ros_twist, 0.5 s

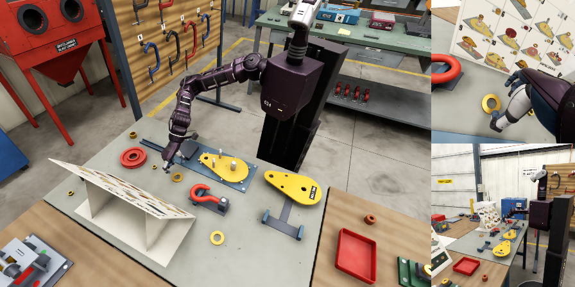R 547 -148 58, -1 25 -97, 100 4 0, 38, tips 13 5 96, 13 74 97, 5 37 62, -8 34 56, -18 33 50. Base. Camera 844 371 787, -50 -50 -71, -72 70 2

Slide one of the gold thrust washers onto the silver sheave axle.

twist: {linear: {x: 0.006, y: -0.002, z: -0.013}, angular: {x: 0.00, y: 0.00, z: 0.00}}
gripper: {position: 0.038}
thumb: {thumb_x: 0.000, thumb_y: 0.000, thumb_z: 0.000}
index: {index_x: 0.000, index_y: 0.000, index_z: 0.000}
middle: {middle_x: 0.000, middle_y: 0.000, middle_z: 0.000}
ring: {ring_x: 0.000, ring_y: 0.000, ring_z: 0.000}
little: {little_x: 0.000, little_y: 0.000, little_z: 0.000}
cmd_vel: {linear: {x: 0.000, y: 0.000}, angular: {z: 0.000}}
